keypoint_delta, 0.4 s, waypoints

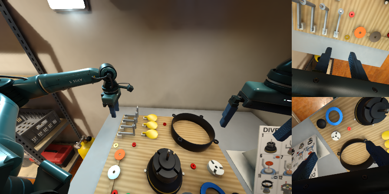R 280 212 175, 0 100 0, -93 0 35, 110. L -157 335 380, -2 100 0, -6 -1 -100, 39. Base. Camera 583, 0 54 84, 100 0 0

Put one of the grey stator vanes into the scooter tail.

R566566454500500498500501498 L510602514507501508506501491 B500500500
